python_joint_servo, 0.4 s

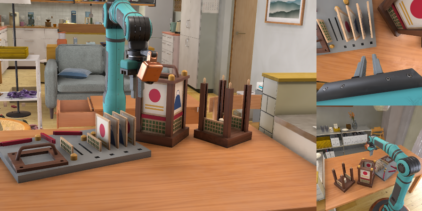R joints 14 -3 101 1 82 -24, 614 -132 229, 1 1 -100, -18 98 1, 18. Camera 1846 -696 519, -86 45 -24, 46 89 3
arm.servo_j([0.238, -0.049, 1.759, 0.011, 1.426, -0.419])
arm.gripper.move(0.018)

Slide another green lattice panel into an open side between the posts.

arm.servo_j([0.426, -0.014, 1.816, 0.003, 1.337, -0.573])
